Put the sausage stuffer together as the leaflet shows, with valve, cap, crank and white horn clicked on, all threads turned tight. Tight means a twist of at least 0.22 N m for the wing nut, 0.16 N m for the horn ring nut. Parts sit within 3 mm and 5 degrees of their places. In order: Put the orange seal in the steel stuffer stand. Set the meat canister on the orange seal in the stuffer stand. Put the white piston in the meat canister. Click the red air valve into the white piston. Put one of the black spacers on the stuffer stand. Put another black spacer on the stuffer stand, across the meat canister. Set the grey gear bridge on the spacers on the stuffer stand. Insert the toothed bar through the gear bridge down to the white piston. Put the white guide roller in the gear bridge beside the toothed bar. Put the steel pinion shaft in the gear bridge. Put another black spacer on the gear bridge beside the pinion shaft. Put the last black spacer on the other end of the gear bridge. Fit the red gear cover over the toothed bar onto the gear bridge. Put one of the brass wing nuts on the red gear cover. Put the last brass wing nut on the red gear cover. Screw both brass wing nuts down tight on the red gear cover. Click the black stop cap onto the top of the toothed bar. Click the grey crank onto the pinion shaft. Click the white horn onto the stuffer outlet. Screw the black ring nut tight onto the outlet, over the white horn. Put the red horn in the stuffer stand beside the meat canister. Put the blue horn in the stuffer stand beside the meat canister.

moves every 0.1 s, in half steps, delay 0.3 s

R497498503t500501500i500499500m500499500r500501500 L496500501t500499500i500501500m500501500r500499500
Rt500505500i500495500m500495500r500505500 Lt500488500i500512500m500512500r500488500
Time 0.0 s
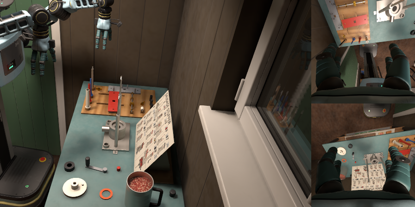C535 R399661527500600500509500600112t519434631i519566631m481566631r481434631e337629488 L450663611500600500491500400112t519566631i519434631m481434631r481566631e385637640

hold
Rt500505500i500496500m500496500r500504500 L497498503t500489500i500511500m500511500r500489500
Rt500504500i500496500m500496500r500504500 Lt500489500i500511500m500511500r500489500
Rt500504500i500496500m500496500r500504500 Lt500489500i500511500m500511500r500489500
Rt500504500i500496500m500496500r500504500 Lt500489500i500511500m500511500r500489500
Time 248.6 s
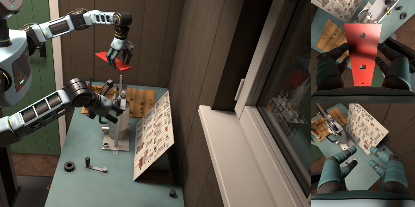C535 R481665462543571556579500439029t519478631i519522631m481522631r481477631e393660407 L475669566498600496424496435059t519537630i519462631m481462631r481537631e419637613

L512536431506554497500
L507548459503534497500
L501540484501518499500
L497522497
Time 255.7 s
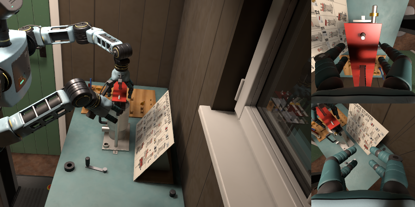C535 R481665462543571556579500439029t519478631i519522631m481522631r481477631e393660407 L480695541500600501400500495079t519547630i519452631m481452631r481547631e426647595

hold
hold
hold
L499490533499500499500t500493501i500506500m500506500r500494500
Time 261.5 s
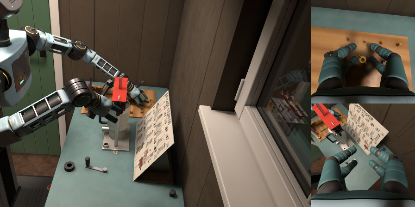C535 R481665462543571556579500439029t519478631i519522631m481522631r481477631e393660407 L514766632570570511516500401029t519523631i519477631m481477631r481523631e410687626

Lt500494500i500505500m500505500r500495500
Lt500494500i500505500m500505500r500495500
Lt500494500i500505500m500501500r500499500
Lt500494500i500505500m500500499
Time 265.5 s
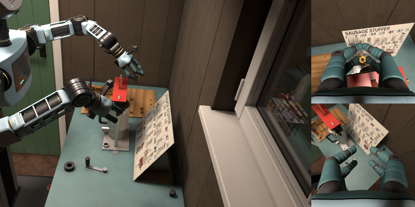C535 R481665462543571556579500439029t519478631i519522631m481522631r481477631e393660407 L499676556572569490487499401000t519504631i519491631m481484631r481514631e416650625

L414528416497500497500
L430548440
L453558465
L473552485
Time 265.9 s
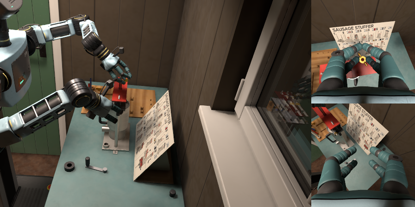C535 R481665462543571556579500439029t519478631i519522631m481522631r481477631e393660407 L485672536573567490487498401000t519504631i519491631m481484631r481514631e420645615

hold
hold
hold
hold
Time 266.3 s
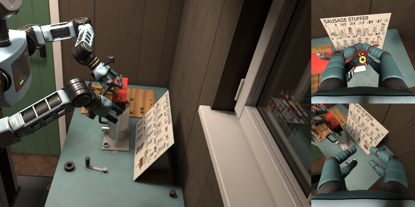C535 R481665462543571556579500439029t519478631i519522631m481522631r481477631e393660407 L478681530574567489488498401000t519504631i519491631m481484631r481514631e422646611

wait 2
L497500503499500499500
L504500501
L516500501
L525500500499500501500
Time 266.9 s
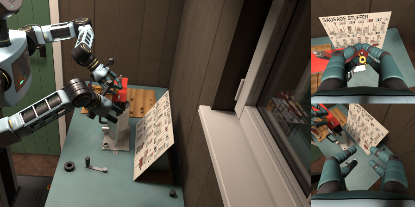C535 R481665462543571556579500439029t519478631i519522631m481522631r481477631e393660407 L478682530574567489487498401000t519504631i519491631m481484631r481514631e422647611

L531500500
L525498500
L516498501
hold
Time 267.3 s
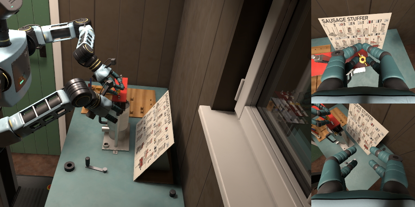C535 R481665462543571556579500439029t519478631i519522631m481522631r481477631e393660407 L481682529574567489488497401000t519504631i519491631m481484631r481514631e423648610

hold
hold
hold
hold
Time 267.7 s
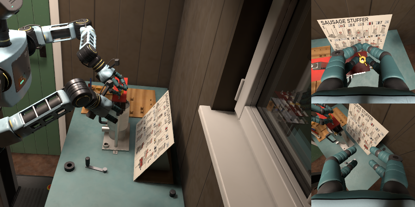C535 R481665462543571556579500439029t519478631i519522631m481522631r481477631e393660407 L484682529573567489487497401000t519504631i519491631m481484631r481514631e423648610

hold
hold
L496500504
Li500503498
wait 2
L499498501
L499500501501500501500
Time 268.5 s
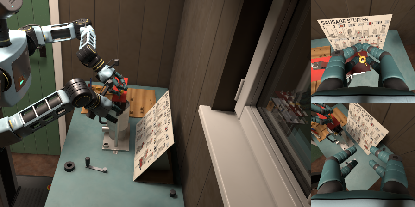C535 R481665462543571556579500439029t519478631i519522631m481522631r481477631e393660407 L483683529573567488487497401000t519504631i519491630m481484631r481514631e423648610

L497510500
L497518500
L497526500
L497526503
L497518503
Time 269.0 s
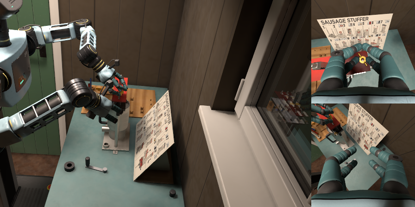C535 R481665462543571556579500439029t519478631i519522631m481522631r481477631e393660407 L483684529573568489487497401000t519504631i519491630m481484631r481514631e423648609

hold
hold
hold
L499500501500522500500
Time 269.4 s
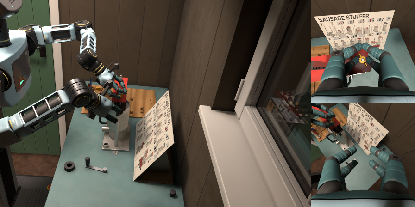C535 R481665462543571556579500439029t519478631i519522631m481522631r481477631e393660407 L483687529573568489487497401000t519504631i519491630m481484631r481514631e424650609

L499500501500546500500
L497500503500566500500
L497500503499574499500
L497500503499574499500i500504499
L497498503499566499500
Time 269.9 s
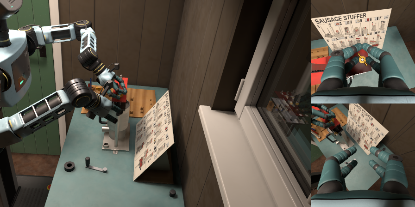C535 R481665462543571556579500439029t519478631i519522631m481522631r481477631e393660407 L483688529571568482478498403000t519504630i519491630m481484631r481514631e423651613

L499498501499546499500
hold
hold
hold
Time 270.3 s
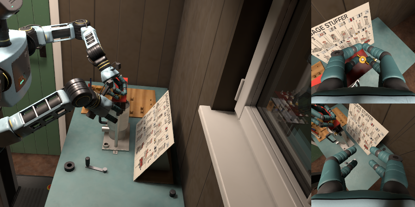C535 R481665462543571556579500439029t519478631i519522631m481522631r481477631e393660407 L483688528558568456441498419000t519504630i519491630m481484631r481514631e418654622

hold
hold
Lt500500499i500502499m500504499r500496498
Lt500508500i500495500m500499500r500501499
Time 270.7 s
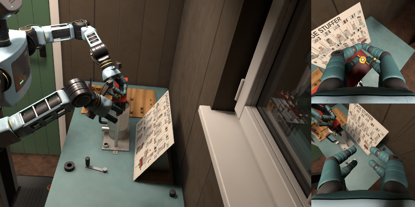C535 R481665462543571556579500439029t519478631i519522631m481522631r481477631e393660407 L483688528553568449433498426000t519504631i519491630m481484631r481515631e418654624

Lt500517501i500487501m500495501r500506500
Lt500518501i500485501m500493501r500508501
Lm500493500r500507500
Lm500496500
Lr500502500
hold
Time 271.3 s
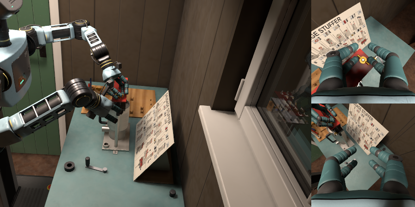C535 R481665462543571556579500439029t519478631i519522631m481522631r481477631e393660407 L483688528554568449433498426025t519521631i519480631m481480631r481520631e418654624

L494484503t500499500i500501500
L494460503
L482440510501492504500e496464499
L462434522503482511500
L440442544504466518500
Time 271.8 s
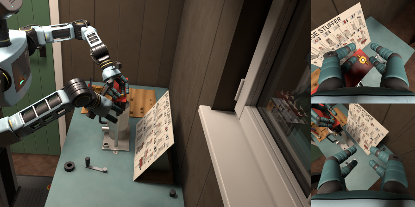C535 R481665462543571556579500439029t519478631i519522631m481522631r481477631e393660407 L483687528553568449433498426032t519524631i519476631m481477631r481523631e417654624

L423460573506448525500
L420482601505430530500
L423506621505418532500
L435528632502410533500
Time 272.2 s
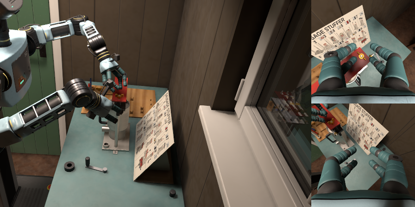C535 R481665462543571556579500439029t519478631i519522631m481522631r481477631e393660407 L478678531554571455440495421030t519523631i519477631m481477631r481523631e416648625

L443546638500408531500e461496543
L453560639499406527500e461506543
L459570642499404524500e461516543
L465580642497404520500e461528543
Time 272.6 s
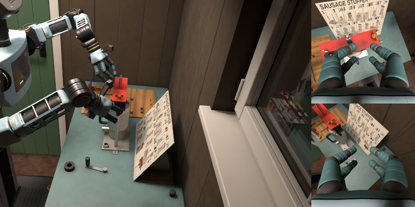C535 R481665462543571556580500439029t519478631i519522631m481522631r481477631e393660407 L466677549555580479479489403030t519523631i519477631m481477631r481523631e409644632

L469586640497402517500e464530537
L472592637499402516500
L475596637499402513500
L476600636500402511500
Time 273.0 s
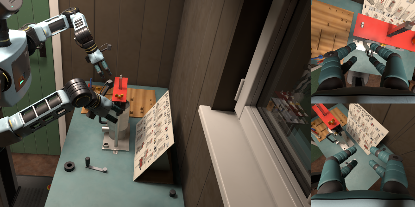C535 R481665462543571556579500439029t519478631i519522631m481522631r481477631e393660407 L459688572548588505533487406030t519523631i519477631m481477631r481523631e402646640

L479604636502402510500
L480608635503402508500
L482610633506404508500
L480612632507404507500
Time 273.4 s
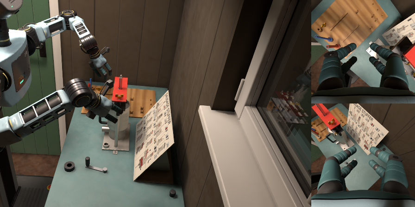C535 R481665462543571556579500439029t519478631i519522631m481522631r481477631e393660407 L454704595532591525578490438030t519523631i519477631m481477631r481523631e395652646

L480614632510404507500
L480616632513404507500e507532496
L479616630514404508500e521532487
L476616628517404508500
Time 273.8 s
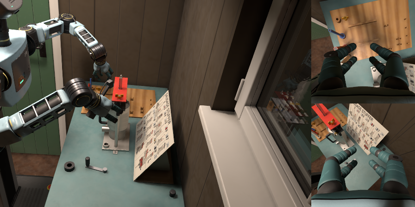C535 R481665462543571556579500439029t519478631i519522631m481522631r481477631e393660407 L451722617509592538599495488030t519523631i519477631m481477631r481523631e391659649

L470612628517406511500
L467598616519416513500
L463578601516430513500
L468552572513450510500
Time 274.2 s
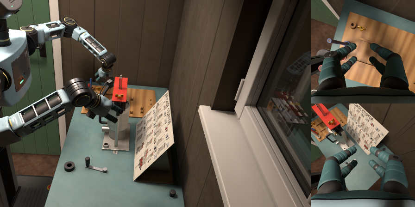C535 R481665462543571556579500439029t519478631i519522631m481522631r481477631e393660407 L447741639481589542591500542030t519523631i519477631m481477631r481523631e394664647

hold
L489510517
hold
hold
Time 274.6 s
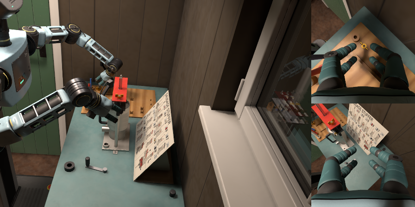C535 R481665462543571556579500439029t519478631i519522631m481522631r481477631e393660407 L442755656457583536565501576030t519523631i519477631m481477631r481523631e399672643

hold
hold
hold
L499500499
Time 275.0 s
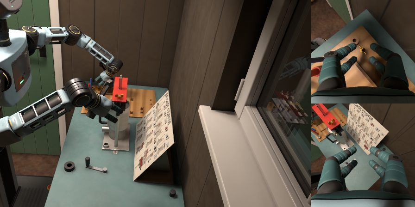C535 R481665462543571556579500439029t519478631i519522631m481522631r481477631e393660407 L440756658455582535561500579030t519523631i519477631m481477631r481523631e399673642

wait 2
L489516506
L479532513
L472542517
L473540516
L478534514
L482528513
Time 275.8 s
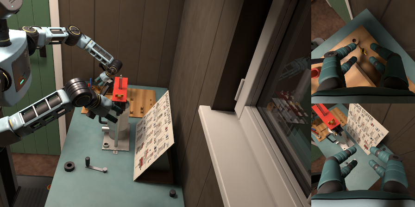C535 R481665462543571556579500439029t519478631i519522631m481522631r481477631e393660407 L439759658455582535561500579030t519523631i519477631m481477631r481523631e399673642

L486518509
hold
hold
hold
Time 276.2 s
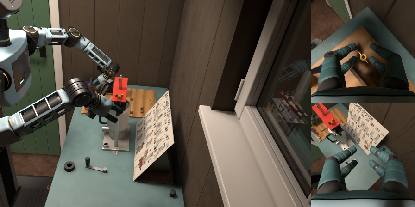C535 R481665462543571556579500439029t519478631i519522631m481522631r481477631e393660407 L436765661455582535561500579030t519523631i519477631m481477631r481523631e398676643

L496500501
Lr500499500
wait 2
Lt500495500i500505500m500505500r500495500
hold
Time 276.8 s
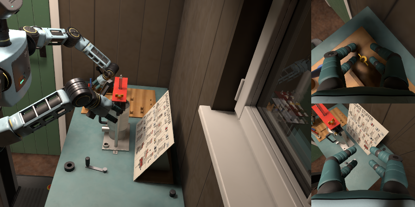C535 R481665462543571556579500439029t519478631i519522631m481522631r481477631e393660407 L435766662455582535561500579030t519523631i519477631m481477631r481523631e397676643

Lt500495500i500506500r500495500
Lt500495500i500506500m500505500r500494500
L497500500499498501500t500495500i500506500m500505500
Lt500495500i500506500m500505500r500493499
Lt500495500i500506500m500505500r500493499
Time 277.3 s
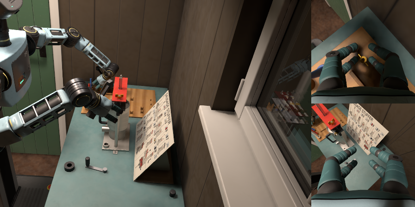C535 R481665462543571556579500439029t519478631i519522631m481522631r481477631e393660407 L435766662455582535561500579021t519518631i519482631m481481631r481521632e397676643

Lt500495500i500506500m500505500r500493499
Lt500494500i500506500m500501500
Lt500494500i500506500r500498500
Lt500498499i500501499m500503499r500497499
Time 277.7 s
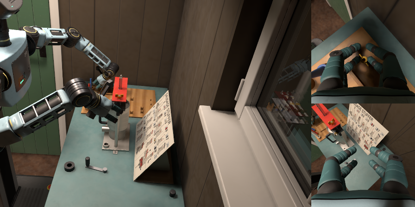C535 R481665462543571556579500439029t519478631i519522631m481522631r481477631e393660407 L435766662454582534560500580008t519512631i519488631m481486631r481518632e397676643

Lt500497498i500506497m500509497r500491497
L497496500r500490497
L497486500t500493497i500512494m500515494r500484494
L497472500t500499499i500504498m500506498r500493498
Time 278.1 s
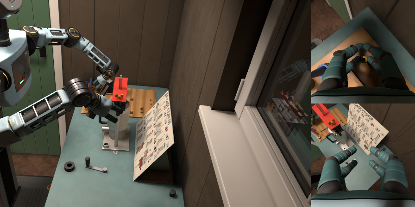C535 R481665462543571556579500439029t519478631i519522631m481522631r481477631e393660407 L435766662454582534560500580000t519507632i519493632m481486632r481518632e397676643

L497456500i500503499
L497456500
Lm500506498
L497486500500500500500
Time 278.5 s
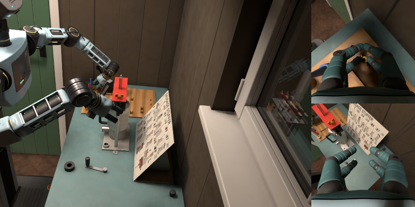C535 R481665462543571556579500439029t519478631i519522631m481522631r481477631e393660407 L435764662454582534561500580000t519507630i519495630m481488631r481516632e397675644

hold
hold
hold
L510474479499516499500
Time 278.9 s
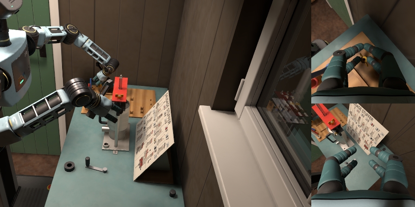C535 R481665462543571556579500439029t519478631i519522631m481522631r481477631e393660407 L434759662454582534561500580000t519508630i519494631m481487632r481517632e395673645

L525450454496532496500
L543422427494554494500
L556406409493570493500
L567396397494582492500e507456501
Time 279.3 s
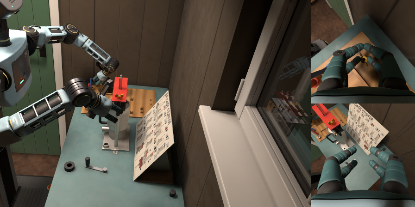C535 R481665462543571556579500439029t519478631i519522631m481522631r481477631e393660407 L435758661455582535562500578000t519508630i519494631m481487632r481517632e394672646

L571392393494588492500
L574392393497590492500
L572392395499592493500
L571392393500592492500
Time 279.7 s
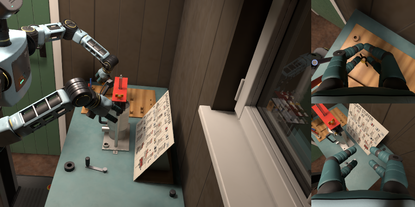C535 R481665462543571556579500439029t519478631i519522631m481522631r481477631e393660407 L444744648473585545586499551000t519508630i519494631m481487632r481517632e393666648

L570392395503590491500
L565392393503588491500
L564390395504586493500
L560388393504586493500
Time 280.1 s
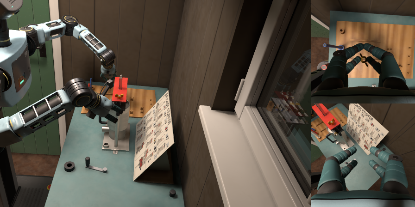C535 R481665462543571556579500439029t519478631i519522631m481522631r481477631e393660407 L458726631503586550600495501000t519508630i519494631m481487632r481517632e395660646

L558388395506586494500e524454476
L555388392507586496500
L554388391507584496500
L553390389508584497500
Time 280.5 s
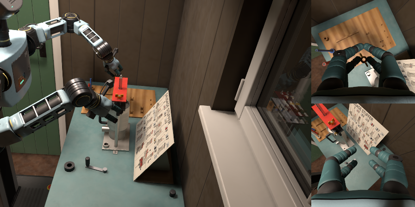C535 R481665462543571556579500439029t519478631i519522631m481522631r481477631e393660407 L470708613531585543588492453000t519508630i519494631m481487632r481517632e399654643

L548398391508582500500
L541420401510574501500
L533448418509562503500
L522486440506544503500
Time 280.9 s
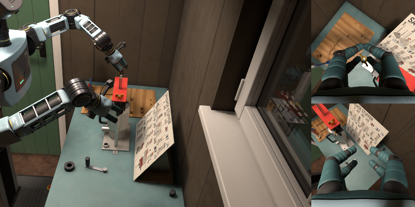C535 R481665462543571556579500439029t519478631i519522631m481522631r481477631e393660407 L480690594550582527555494417000t519508630i519494631m481487632r481517632e404646638

L514518463503530503500
L507526482501516501500
hold
hold
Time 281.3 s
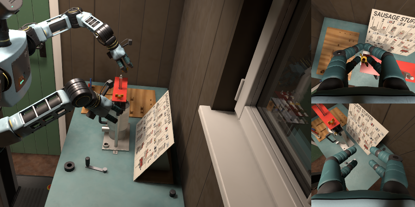C535 R481665462543571556579500439029t519478631i519522631m481522631r481477631e393660407 L486679579555582511520500402000t519508630i519494631m481487632r481517632e408643632

hold
hold
hold
hold
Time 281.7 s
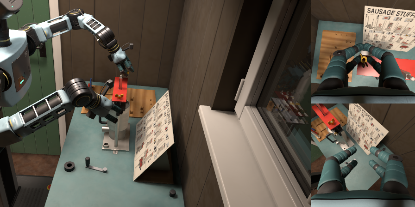C535 R481665462543571556579500439029t519478631i519522631m481522631r481477631e393660407 L488683576555583508513501401000t519508630i519494631m481487632r481517632e410644632

L497498503
L496498504
hold
L497498503
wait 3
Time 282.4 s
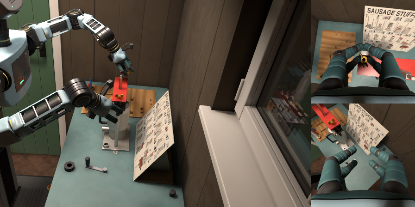C535 R481665462543571556579500439029t519478631i519522631m481522631r481477631e393660407 L487683576556583508513501401000t519508630i519494631m481487632r481517632e409644632

L486500500
L475500497501500501500
L467500496
L467500496503500503500
L476500499
hold
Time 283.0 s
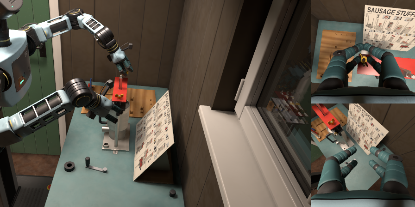C535 R481665462543571556579500439029t519478631i519522631m481522631r481477631e393660407 L486683576556583508513501401000t519508630i519494631m481487632r481517632e409644632

hold
hold
L499506501
L499512501499498499500
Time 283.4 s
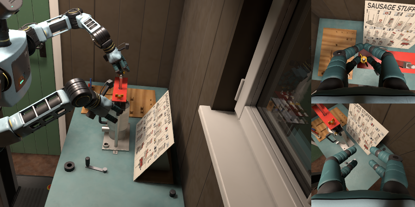C535 R481665462543571556579500439029t519478631i519522631m481522631r481477631e393660407 L482683575555583509513502401000t519508630i519494631m481487632r481517632e408644633

L497518503
L496520501
L496522501e500500500
L497520500
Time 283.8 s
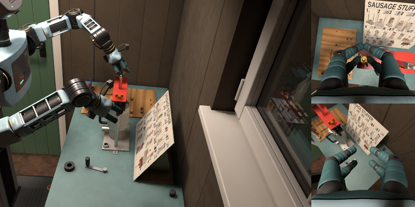C535 R481665462543571556579500439029t519478631i519522631m481522631r481477631e393660407 L482684575555583509514502401000t519508630i519494631m481487632r481517632e408644633

hold
L499506501
hold
hold
